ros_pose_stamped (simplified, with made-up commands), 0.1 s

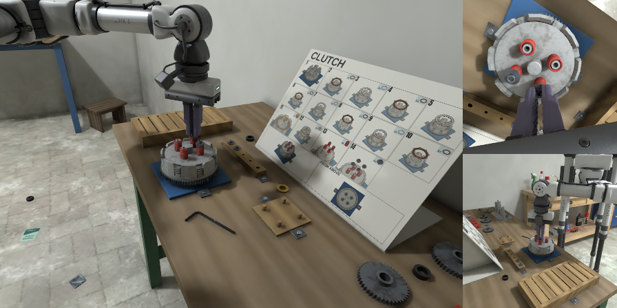R 605 -205 106, -1 0 -100, 0 100 0, 8. Base. Camera 71 -459 392, 83 25 -51, 31 -95 5
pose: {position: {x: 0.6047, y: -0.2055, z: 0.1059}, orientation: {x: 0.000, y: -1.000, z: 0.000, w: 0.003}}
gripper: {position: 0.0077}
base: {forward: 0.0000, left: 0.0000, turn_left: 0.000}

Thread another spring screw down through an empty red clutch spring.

pose: {position: {x: 0.6046, y: -0.2059, z: 0.1049}, orientation: {x: -0.256, y: -0.967, z: 0.001, w: 0.003}}
gripper: {position: 0.0000}
